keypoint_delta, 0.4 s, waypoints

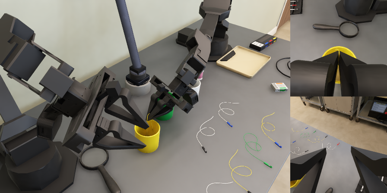R -5 313 291, 77 63 -7, -12 4 -99, 40. L 20 509 537, -62 67 -41, -56 0 83, 0. Camera 1422, 1 63 78, 100 -1 0

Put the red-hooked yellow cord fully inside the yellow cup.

L500505499499500501499501501
